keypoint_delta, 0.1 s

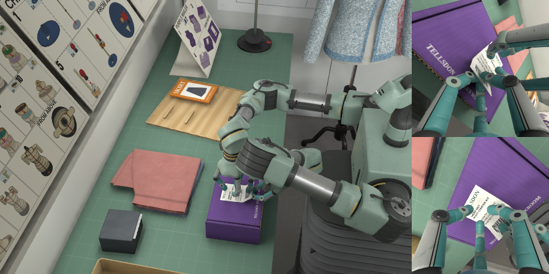R 61 1171 1055, 0 100 0, 98 0 -19, 30, tips 0 -23 147, 20 12 146, -20 11 147. L 124 1176 1041, -69 71 13, -70 -71 13, 0, tips 0 9 146, 5 -4 145, -7 -4 144. Base. Camera 1286, -2 67 75, 100 2 0

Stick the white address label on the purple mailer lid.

R500517497495499501503500499t500500499i500500500m500501500 L500500500500500499500500499t500496498i494504496m505503497 B500500500
